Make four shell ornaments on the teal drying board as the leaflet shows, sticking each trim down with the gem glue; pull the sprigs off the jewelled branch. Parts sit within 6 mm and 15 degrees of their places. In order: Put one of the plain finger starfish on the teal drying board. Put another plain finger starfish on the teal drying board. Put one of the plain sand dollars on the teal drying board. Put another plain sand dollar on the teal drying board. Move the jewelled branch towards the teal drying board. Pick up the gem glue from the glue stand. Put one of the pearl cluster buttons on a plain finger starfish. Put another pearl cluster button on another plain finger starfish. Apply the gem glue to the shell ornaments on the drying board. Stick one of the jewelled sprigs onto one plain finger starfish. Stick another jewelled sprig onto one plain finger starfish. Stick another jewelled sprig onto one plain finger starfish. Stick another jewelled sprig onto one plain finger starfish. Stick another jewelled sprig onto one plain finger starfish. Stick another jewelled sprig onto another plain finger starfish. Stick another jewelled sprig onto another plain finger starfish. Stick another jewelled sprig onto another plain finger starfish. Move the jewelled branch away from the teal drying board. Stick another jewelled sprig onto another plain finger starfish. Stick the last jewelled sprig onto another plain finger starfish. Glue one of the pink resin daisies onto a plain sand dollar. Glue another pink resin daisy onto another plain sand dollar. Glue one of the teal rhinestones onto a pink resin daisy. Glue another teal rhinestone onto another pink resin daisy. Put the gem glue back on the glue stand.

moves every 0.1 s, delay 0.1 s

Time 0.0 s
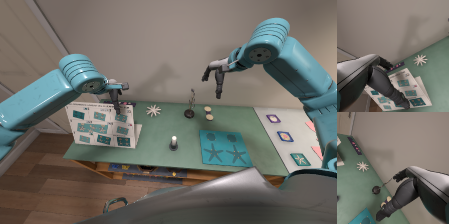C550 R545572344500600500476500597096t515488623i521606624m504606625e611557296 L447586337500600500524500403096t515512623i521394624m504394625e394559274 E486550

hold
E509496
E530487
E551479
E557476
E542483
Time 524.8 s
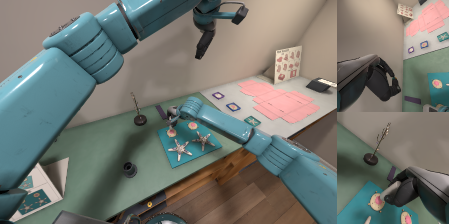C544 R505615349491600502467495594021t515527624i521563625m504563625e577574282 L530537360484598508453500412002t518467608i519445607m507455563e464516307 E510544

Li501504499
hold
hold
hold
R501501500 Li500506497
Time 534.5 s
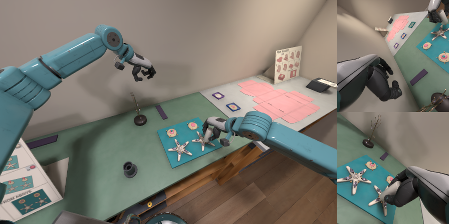C544 R548612326492600503467495594021t515527624i521563625m504563625e616570255 L470567378490597520412500453012t517472606i518434608m507456574e407538307 E510544

L478487498
L484492499
L491496500
L497499500500499500500
hold
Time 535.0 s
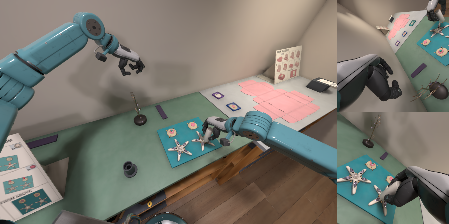C544 R548612326492600503467495594021t515527624i521563625m504563625e616570255 L459561377488597521412500452012t517472606i518434608m507456574e401536304 E510544

hold
hold
B498503500
B494508499
B489513499
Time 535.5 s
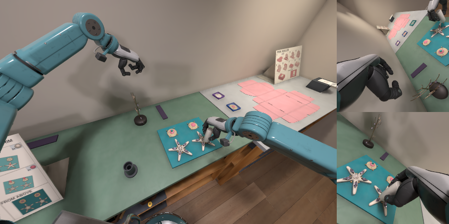C544 R547612326492600502467495594021t515527624i521563625m504563625e616570255 L459561377488597521413500451012t517472606i518434608m507456574e401536304 E510544

B485519499
B481524498
B478529497
B474533497
B471538497
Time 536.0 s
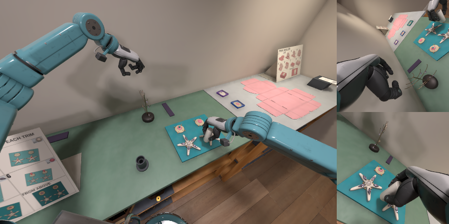C544 R547612326492600502467495594021t515527624i521563625m504563625e618570256 L459561377488597521413500451012t517472606i518434608m507456574e403536305 E510544

B468542497
B466545497
B463547497
B461550496
B459552495
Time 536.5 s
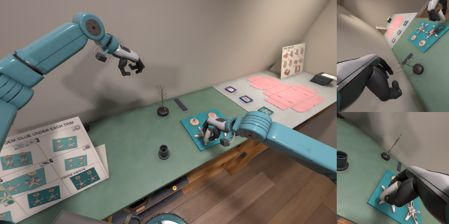C544 R547612326492600503467495594021t515527624i521563625m504563625e616570255 L459561377488597521413500451012t517472606i518434608m507456574e401536304 E510544

B459554496
B458555496
B457555496
B457555495
B458554495
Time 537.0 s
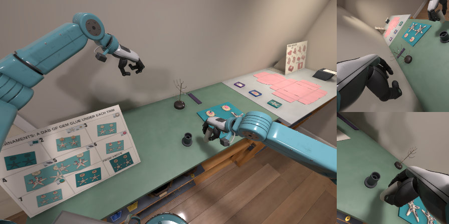C544 R548612326492600503467495594021t515527624i521563625m504563625e616570256 L459561377488597521413500451012t517472606i518434608m507456574e401536304 E510544

B460553496
B461551497
B462548496
B464546496
B467543497
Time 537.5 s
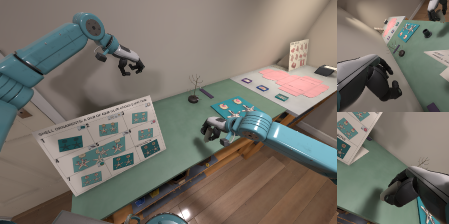C544 R548611326492600503467495594021t515527624i521563625m504563625e616570256 L459561377488597521413500451012t517472606i518434608m507456574e401536305 E510544

B470539497
B473535497
B476530497
B480525498
B484521499
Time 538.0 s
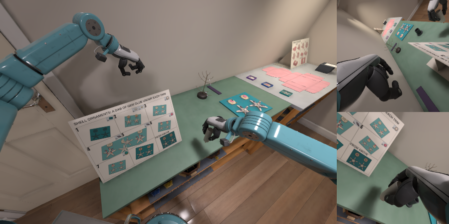C544 R548611326492600503467495594021t515527624i521563625m504563625e618570257 L459561377488597521413500451012t517472606i518434608m507456574e403536305 E510544

B488516499
B492510499
B497504499
hold
hold
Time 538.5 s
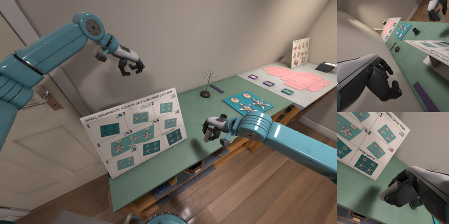C544 R548612326492600503467495594021t515527624i521563625m504563625e616570255 L459561377488597521413500451012t517472606i518434608m507456574e401536304 E510544

hold
hold
L493504500
L486509501500499500500
L477514501501498500500
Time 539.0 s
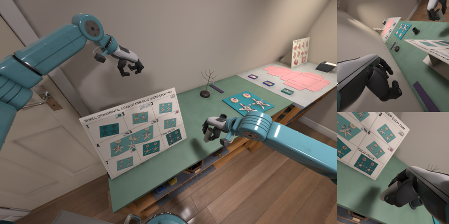C544 R547612326492600503467495594021t515527624i521563625m504563625e616570255 L457562377488597521413500451012t517472606i518434608m507456574e401536304 E510544

L469518501501497501500
L462526501501497501500
L458532502501497500500
L457538502501496501500
L458541502501496501500
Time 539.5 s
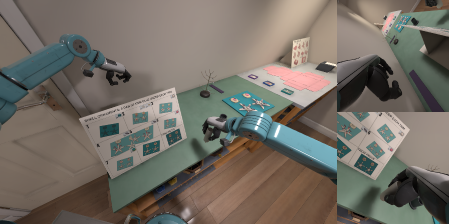C544 R548612326492600503467495594021t515527624i521563625m504563625e616570255 L439575378486597522416500446012t517472606i518434608m507456574e391542297 E510544

L462545501501496501500
L465547501501496501500e488511486
L467549501501496501500
L468550501501496501500
L471550501501496501500
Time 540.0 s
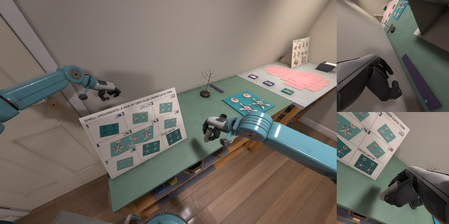C544 R548611326492600503467495594021t515527624i521563625m504563625e616570255 L419600379483596522420500440012t517472606i518434608m507456574e384549289 E510544

L473549501502496501500
L477546501502497501500
L480542501501497501500
L485535501501497501500
L490529500
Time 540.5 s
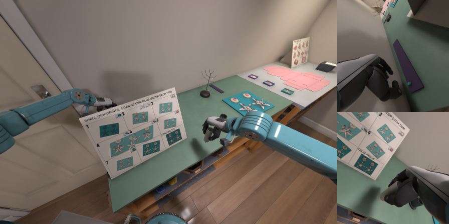C544 R548611326492600503467495594021t515527624i521563625m504563625e616570255 L406625380480595523424500435012t517472606i518434608m507456574e385559287 E510544

L495522500500499500500
L498516500
L500509500
L500504500
hold
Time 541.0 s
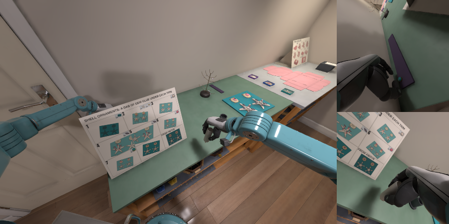C544 R548611326492600503467495594021t515527624i521563625m504563625e616570255 L404634380480595523425500434012t517472606i518434608m507456574e387564288 E510544

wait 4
L500501500
L500504500
L500506500
L501505500
L501505500
